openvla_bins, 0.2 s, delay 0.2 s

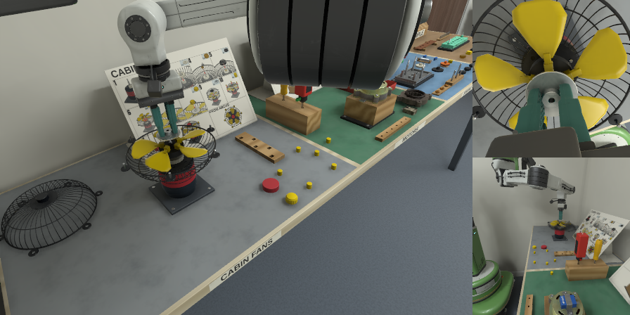R -159 -67 684, 6 80 59, 91 -29 30, 19. Base. Camera 531, -7 -81 -59

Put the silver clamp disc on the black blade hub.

128 130 129 128 128 128 25 128 128 128
